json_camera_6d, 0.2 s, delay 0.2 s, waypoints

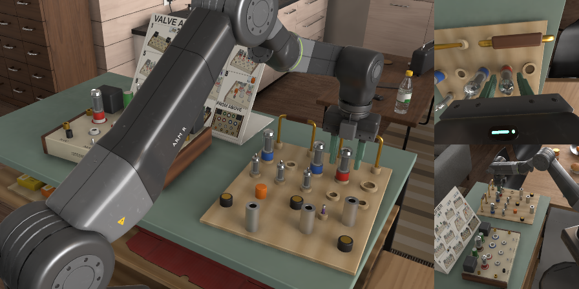R 291 37 1044, -1 87 49, 89 23 -39, 44. Base. Camera 610, 1 -87 -49
{"arm": {"position": [0.291, 0.037, 1.044], "rotation": [0.452, -0.437, 0.778, 0.892, 0.230, -0.389], "gripper": 0.044}, "base": [0.000, 0.000, 0.000]}

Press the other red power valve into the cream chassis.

{"arm": {"position": [0.291, 0.036, 1.043], "rotation": [0.452, -0.433, 0.780, 0.892, 0.227, -0.390], "gripper": 0.044}, "base": [0.000, 0.000, 0.000]}
